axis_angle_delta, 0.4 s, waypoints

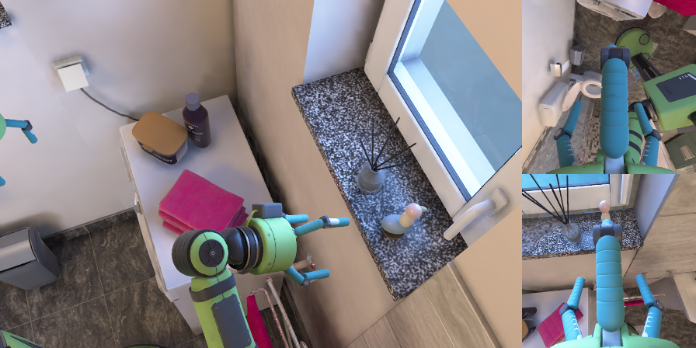R 477 -407 666, 59 -66 -47, -49 -75 44, 102. L 404 214 593, 0 0 -100, 0 -100 0, 102. Camera 183 -410 1430, 42 17 -89, 41 -91 1

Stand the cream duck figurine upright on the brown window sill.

done
